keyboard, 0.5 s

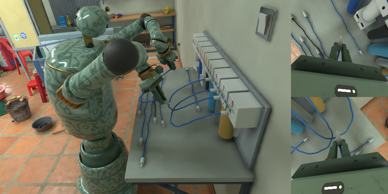R 26 453 680, 42 87 -25, -51 -1 -86, 14. L 111 449 1013, 35 87 35, 68 1 -73, 14. Base. Camera 664, -6 53 85, 99 11 0

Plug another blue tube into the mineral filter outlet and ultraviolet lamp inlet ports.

R> d72 r31 s43 q12 x14 L> d36 r33 s91 e21 x14
